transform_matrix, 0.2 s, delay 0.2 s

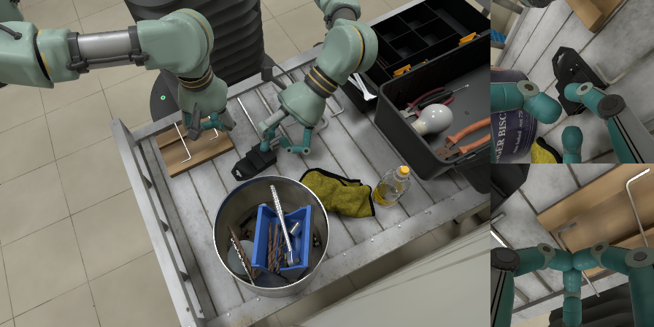R 457 -103 47, 0 0 -100, -87 -49 0, 0, tips 0 -7 132, 7 4 132, -7 4 132. L 550 -28 36, 10 -78 -62, -92 16 -35, 10, tips 0 0 146, 16 -10 109, -16 -9 108. Base. Camera 858 -147 643, -43 9 -90, 44 89 -12
right matrix: 0.488 -0.873 0.000 0.457 -0.873 -0.488 0.000 -0.103 0.000 0.000 -1.000 0.047; gripper: 0.000; thumb: 0.000 -0.007 0.132; index: 0.007 0.004 0.132; middle: -0.007 0.004 0.132
left matrix: -0.369 -0.924 0.096 0.550 -0.603 0.160 -0.781 -0.028 0.707 -0.346 -0.617 0.036; gripper: 0.010; thumb: 0.000 0.000 0.146; index: 0.016 -0.010 0.109; middle: -0.016 -0.009 0.108
base: 0.000 0.000 0.000

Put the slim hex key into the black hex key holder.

right matrix: 0.453 -0.892 -0.002 0.461 -0.892 -0.453 0.000 -0.105 -0.001 0.002 -1.000 0.048; thumb: 0.000 -0.004 0.130; index: 0.002 0.001 0.129; middle: -0.002 0.001 0.129
left matrix: -0.359 -0.929 0.088 0.548 -0.614 0.164 -0.772 -0.028 0.703 -0.331 -0.629 0.023; gripper: 0.023; thumb: 0.000 0.020 0.154; index: 0.016 -0.010 0.108; middle: -0.016 -0.010 0.108
